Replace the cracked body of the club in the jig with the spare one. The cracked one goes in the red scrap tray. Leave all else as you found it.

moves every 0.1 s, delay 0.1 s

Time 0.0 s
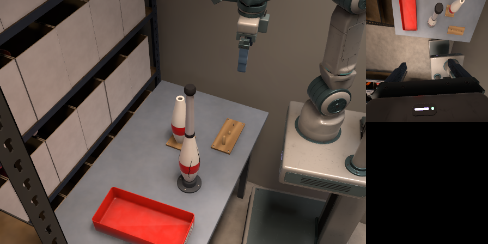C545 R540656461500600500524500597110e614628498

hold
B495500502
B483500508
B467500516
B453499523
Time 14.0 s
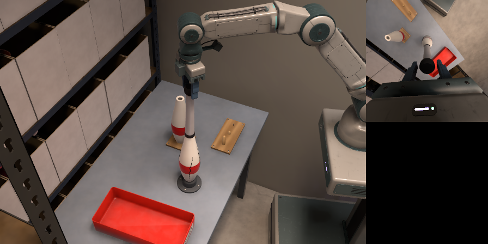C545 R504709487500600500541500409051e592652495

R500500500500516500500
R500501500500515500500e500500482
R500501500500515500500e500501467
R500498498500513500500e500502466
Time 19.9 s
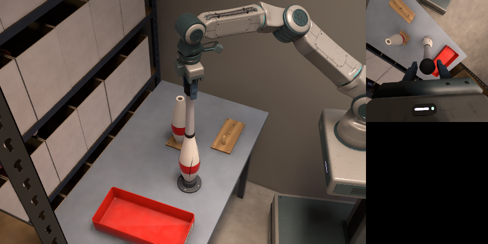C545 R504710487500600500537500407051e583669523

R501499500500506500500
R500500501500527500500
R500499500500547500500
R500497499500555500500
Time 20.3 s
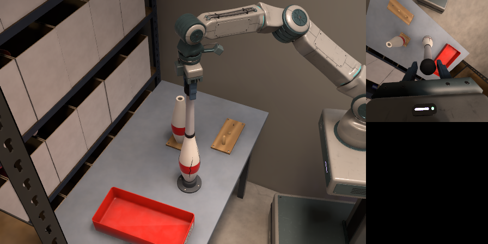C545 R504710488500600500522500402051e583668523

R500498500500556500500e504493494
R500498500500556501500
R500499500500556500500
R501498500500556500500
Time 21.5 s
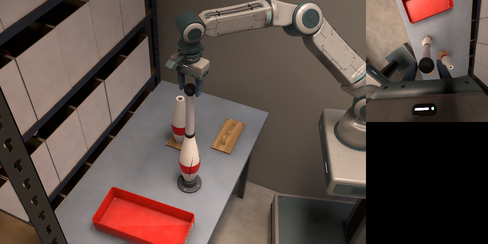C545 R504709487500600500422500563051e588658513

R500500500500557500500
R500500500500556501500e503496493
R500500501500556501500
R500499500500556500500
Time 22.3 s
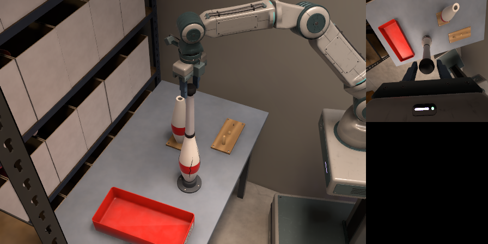C545 R504709487500600500569500572051e590654505

R500500500500556500500
R500500501500556500500
R500500500500556500500
R500500499501556500500
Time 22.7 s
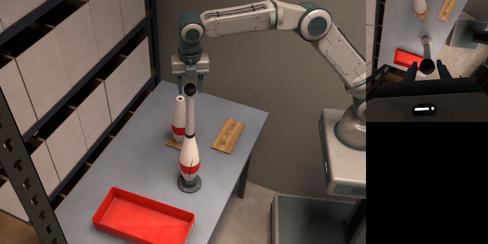C545 R504709487500600500600500498051e591653501

R500500500501556500500
R500499500500556500500e501498494
R500499500500552500500
R500500501500537500500
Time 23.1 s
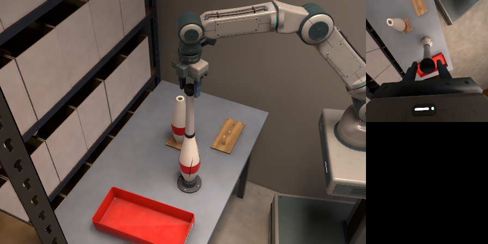C545 R504709487500600500567500425051e591652497

R500501500501523500500
R501500500501517500500
R501500500500516500500e502499492
R500501500500515500500e501499481
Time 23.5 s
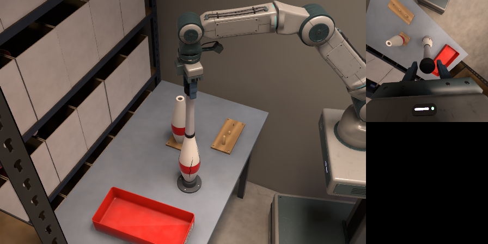C545 R504709487500600500529500404051e591652495

R500501499500515500500e500501469
R500499499500514501500e500502466
R500498499500508501500
hold
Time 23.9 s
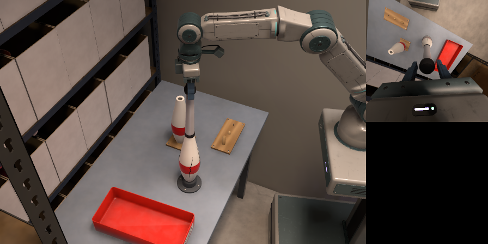C545 R504709487500600500508500400051e592652484

hold
R500500501500500500460
R500500500500500500460
R500500501500500500460
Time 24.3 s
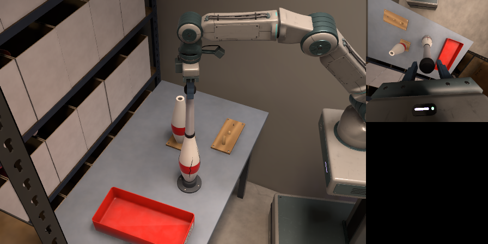C545 R504709487500600500505500400043e592652483

R500500501500500500490
R500500500501500500490
R500500500501500500490
hold
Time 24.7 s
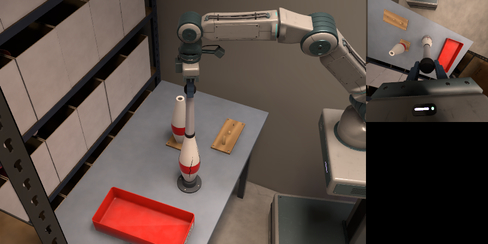C545 R504709487500600500505500400038e592652483

hold
hold
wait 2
R500502500
R500504500500496500500
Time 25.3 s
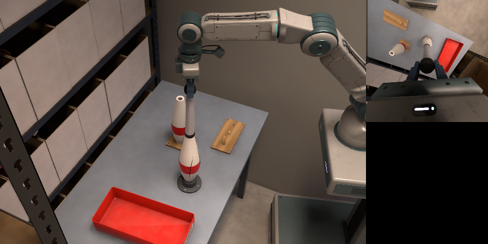C545 R504709487500600500505500400038e592652483

R500504500500477500500
R500504501500456500500
R500504501500446500500
R500504501500443500500
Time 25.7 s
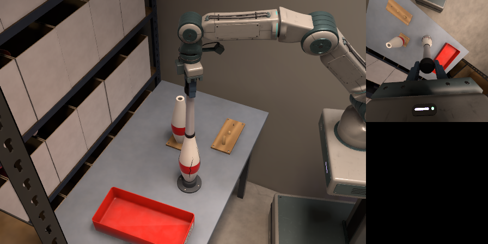C545 R504709487500600500536500407038e592652485

R499504500500443500500
R499504500500443500500
R499504500500443500500
R499504500500443500500
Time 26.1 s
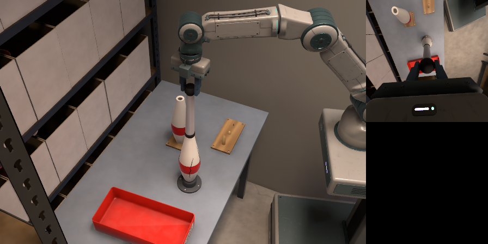C545 R504709487500600500593500463038e592652488

R499504501500443500500
R499504501500443500500
R500504500500443500500
R500504500500443499500
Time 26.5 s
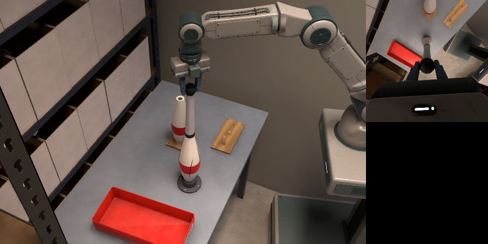C545 R504709487500600500590500543038e592652492

R500504500500443499500
R499504501500443499500
R500504501500443499500
R500504500500442499500
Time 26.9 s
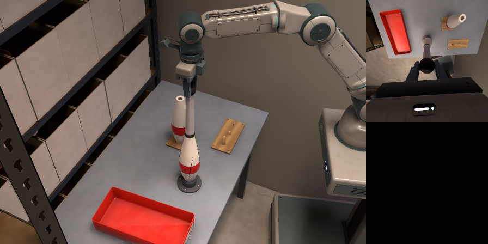C545 R504709487499600500529500596038e592652495

R500504500500442499500
R500504501500443499500
R500504501500443499500
R500504501500443500500
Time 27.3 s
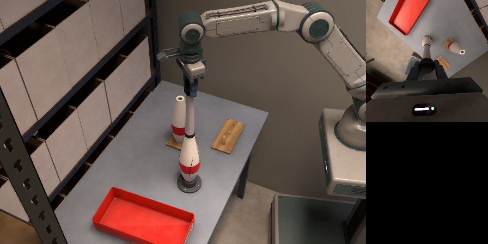C545 R504709487500600500449500586038e591652499

R499505500500443500500
R499505500500443499500
R499505500500443499500
R500505501500443499500
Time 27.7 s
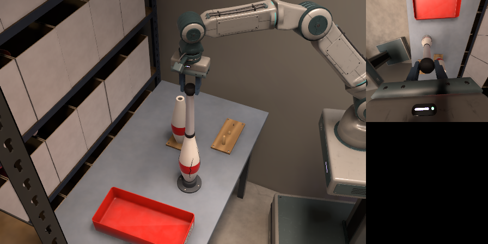C545 R504709487500600500402500521038e591653503

R500505501500443499500
R500505501500443499500e497506513
R500505500500443499500e496506514
R500505501500443499500e496506512
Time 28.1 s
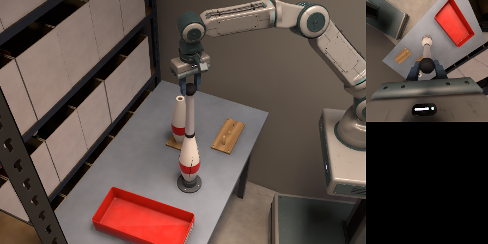C545 R504709487499600500418499442038e590655507

R500505501500443499500e496507510
R500505501500445499500
R500505501500459499500
R500505500500474499500
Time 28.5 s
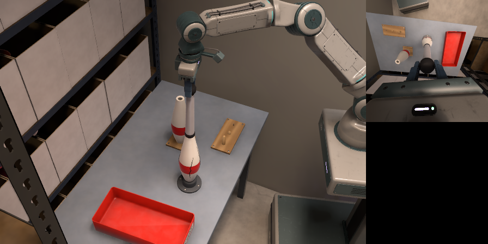C545 R504709487499600500486499401038e589657512

R500505500501481499500
R500505501501483499500e497505507
R500506500500483499500e493513517
R500506500500483499500e486527528
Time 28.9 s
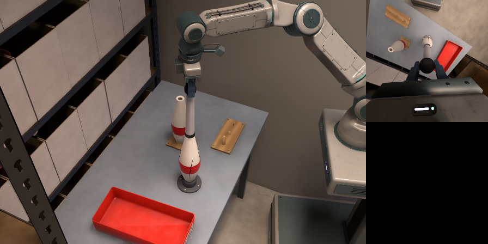C545 R504708487500600500518500402038e588658513

R499505502500485499500e483534530
R498505503500491500500e488524519
R499505502500497500500
R500505500
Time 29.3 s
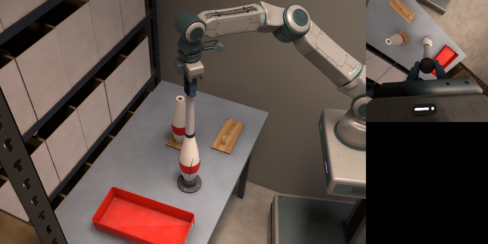C545 R504708487500600500537500407038e583668523

hold
hold
R499499501e498503501
R499493501e497504500
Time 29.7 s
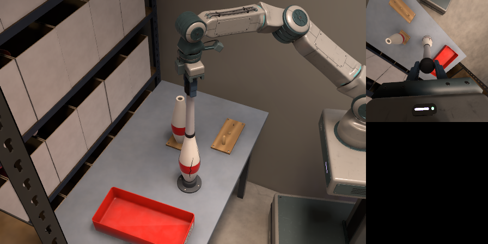C545 R504708487500600500538500407038e583669523

R500493500
R501496500
hold
hold
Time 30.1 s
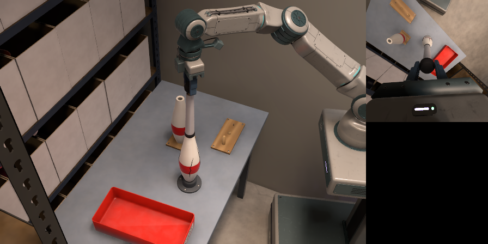C545 R504706487500600500538500407038e582670523

hold
R501496500
R501491501500501500500e498501498
R503483503500504500500e500499498
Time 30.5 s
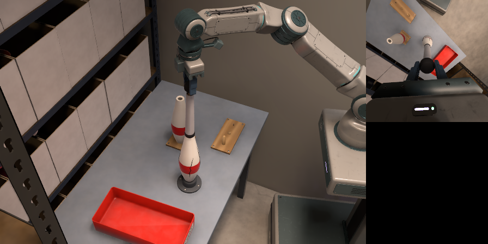C545 R504706487500600500538500407038e582670523

R505481507500508500500
R508492513500513500500
R511509517500517500500
R512518520500519500500
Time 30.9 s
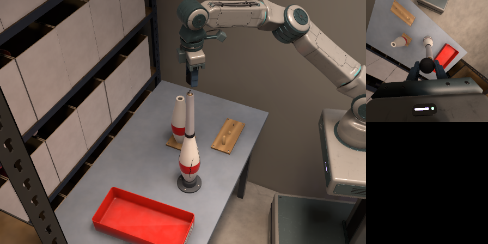C545 R506700490500600500527500404038e583668523

R513519519500519500500
R513519518500519500500
R512519518500519500500
R512519519500519500500
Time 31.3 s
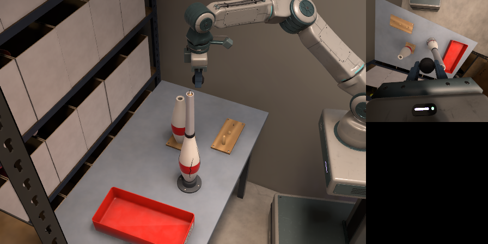C545 R511708498500600500499500400038e590666534

R513519519500519500500e515499519
R513520518500519500500
R512521518500519500500
R512521518500519499500
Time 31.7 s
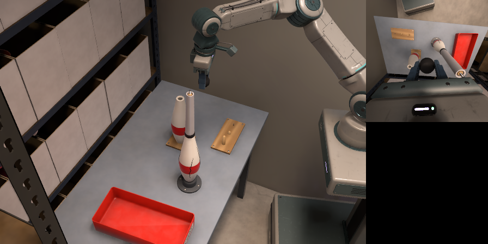C545 R516716506500600500471500404038e597665541

R513522519500519500500
R512524519500519500500
R513525519500519500500
R512526518500519500500
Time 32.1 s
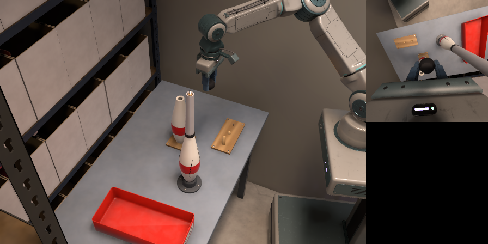C545 R521726514500600500446500416038e603663547

R512527519500519500500
R512528518500519500500e510503512
R513529518500519500500
R513531519500519500500
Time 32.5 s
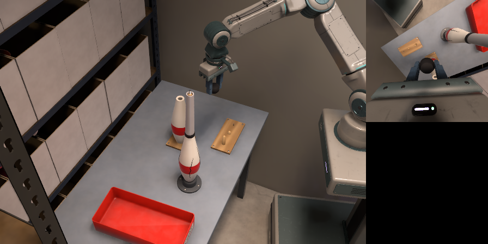C545 R526738522500600500424500435038e608663551

R512532519500519500500
R512533519500519500500
R512533518500519500500
R513533518500519500500
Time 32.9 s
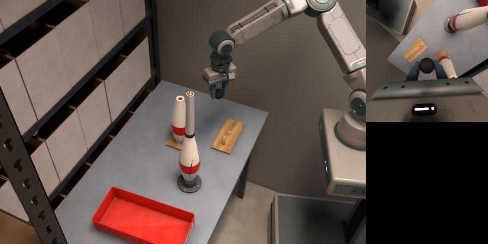C545 R532752530500600500409500459038e611665555

R512533518501519500500e504507509
R512534519501519500500
R512534519500519500500
R513534519500519500500
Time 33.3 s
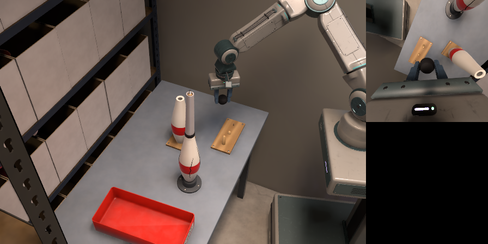C545 R537766538500600500401500486038e613668558

R513533518500519501500
R512534518500519501500
R512534518500519500500
R512534518501519500500
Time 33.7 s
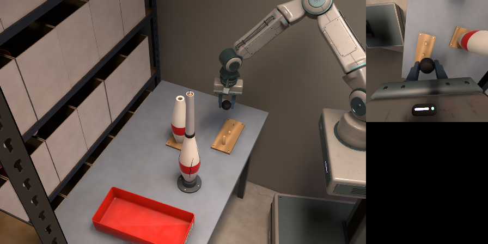C545 R542780546500600500401500514038e613671561

R513533519501519500500e498514508
R513533519500519500500
R513534519500519500500
R512534518500519500500
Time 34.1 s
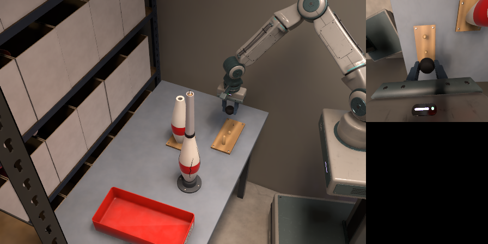C545 R547795554500600500409500541038e612677565

R512533518501519500500
R512533519501518500500
R512532518500518500500
R510528514500516500500
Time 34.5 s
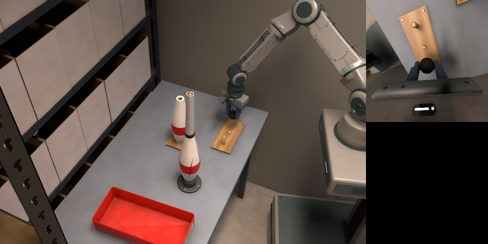C545 R552809562500600500424500565038e609684567

R508521511500512500500e499514506
R505512507501507500500
R503505504
R500501501
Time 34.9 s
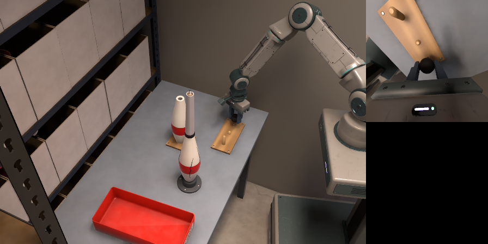C545 R556819567500600500437500578038e608690570

R500500500500500500500
hold
R500500500
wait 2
R498506500
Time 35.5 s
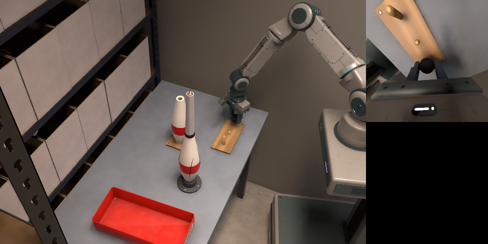C545 R556819567500600500437500578038e608690569

R497511499
R497514499
R499513499
R499511499
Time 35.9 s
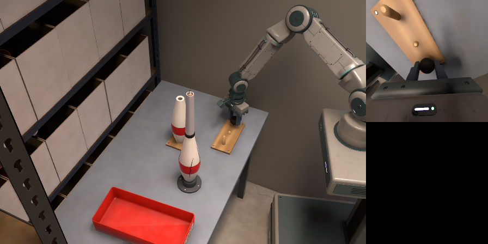C545 R555823567500600500437500578038e606693569

R499509500
R500506500
hold
hold
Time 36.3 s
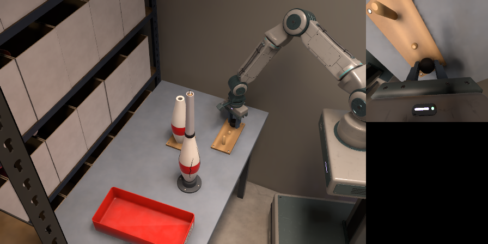C545 R555827567500600500437500578038e605696569

R501502500500500500521
hold
R500501500
hold
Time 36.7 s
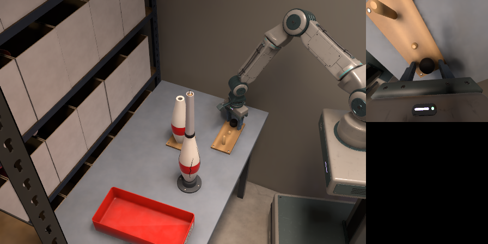C545 R555827567500600500437500578059e605696570

R500493500
R500481500
R498469496500501501500
R495460489502503503500e508466490
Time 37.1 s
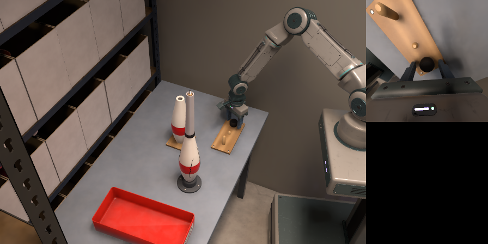C545 R555824567500600500437500578059e606693569

R491458478503504506500
R487460468504506509500
R484463462503507512500
R483464460502507513500
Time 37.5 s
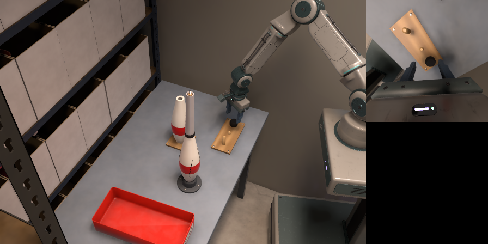C545 R551807558492600504443492581059e606676561

R483464460500507513500
R482464459498507513500
R485469464497506512500
R490479474497504509500
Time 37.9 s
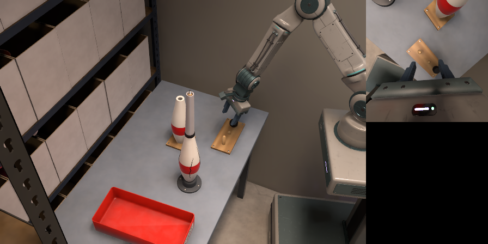C545 R544791541473596507454481587059e602658539

R493485482497503506500e490485450
R494487485497502505500e493489457
R494486484497502505500e498490466
R493484482497503506503
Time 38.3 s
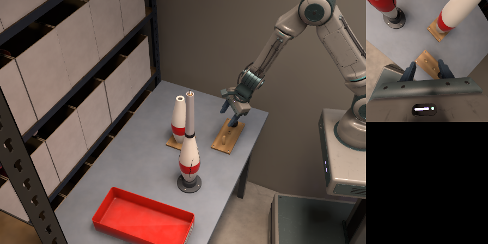C545 R541784532464593504460481590059e599650518

R488477473494504508500
R483469463492505511500
R480465458490506513500
R478466457490507513500
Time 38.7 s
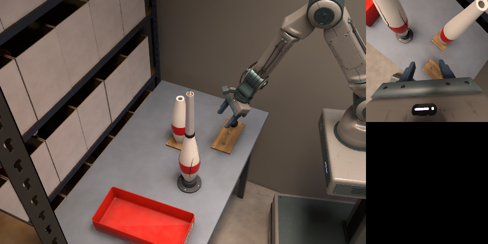C545 R536774521453588499468484593062e602645507

R475467459490507512500
R474468460490508512500
R471468460491509513500
R471471461492509512500
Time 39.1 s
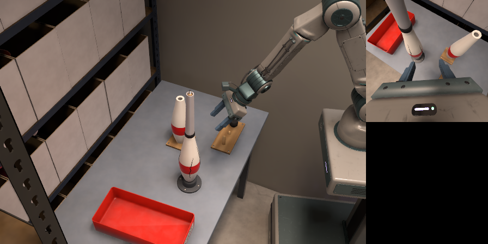C545 R526760503437577492480494598062e609640497

R473476467495509511500
R478482477497508509500
R487490486499505506500
R494496495
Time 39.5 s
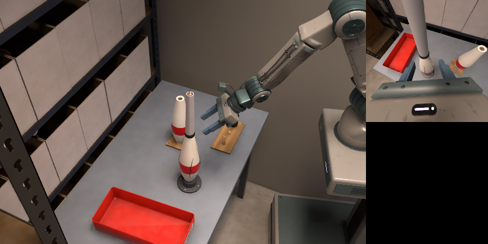C545 R515749489425566495494500600062e610639484

R498499499
R499499500
hold
hold
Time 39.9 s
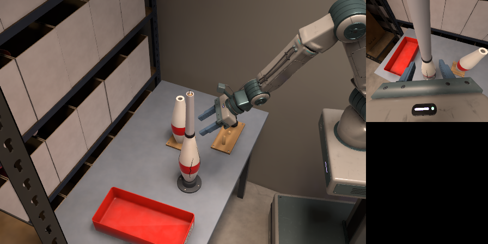C545 R513748488424564497496500600062e610640482

hold
R491500500
R482500499
R477500499
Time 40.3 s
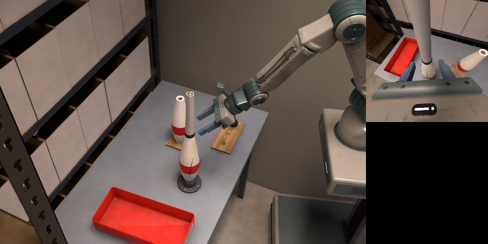C545 R511748488423564497495500600062e609640482

R478499499
R483499500
R488499499
R494499500
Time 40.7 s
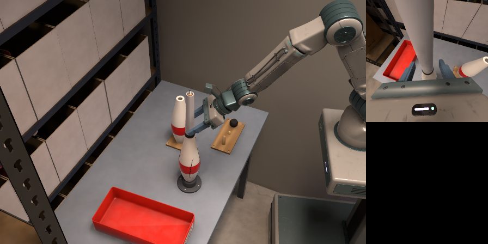C545 R502748487424564497495500600062e605643483

hold
hold
R500500500500501500460
R500500500500501500460
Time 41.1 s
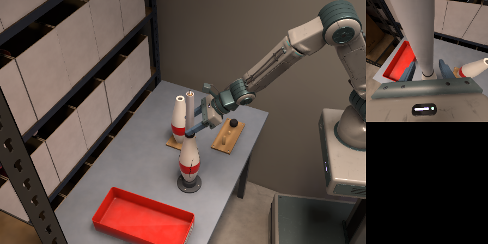C545 R502748487424564497496500600061e604643483

R500500500500500500460
R500500500500500500490
R500500500500500500490
R500500500500500500490
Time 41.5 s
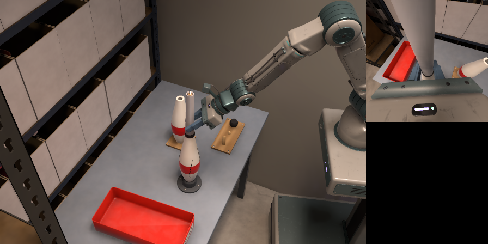C545 R502748487424564497496500600029e604643482

hold
hold
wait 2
R500492500
R500483500
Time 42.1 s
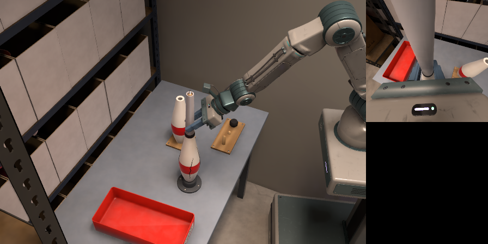C545 R502748487424564497496500600029e604643482

R500471500
R500464501
R500459500
R501457500
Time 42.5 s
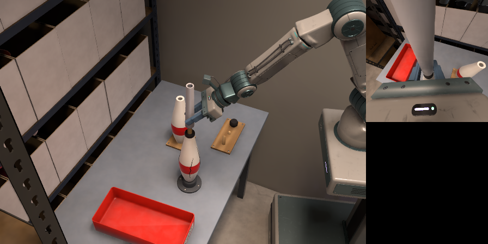C545 R501737487424564497496500600029e610639486

R500456500
R500456501
R500456501
R500456500
